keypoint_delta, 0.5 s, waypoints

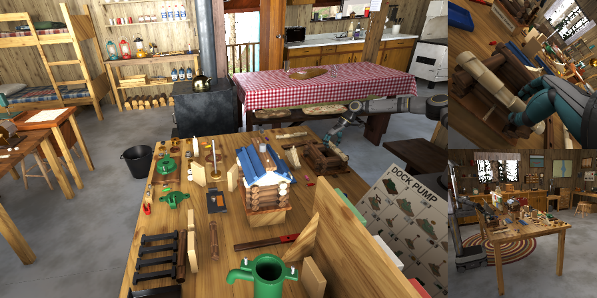R 526 653 1133, 2 100 -3, -99 1 -11, 38, tips 12 14 104, 18 64 106, 3 65 105. Base. Camera 1545, -3 49 87, 100 6 0

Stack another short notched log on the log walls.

R471453418506500501497502500t500500500i500500500m500500500
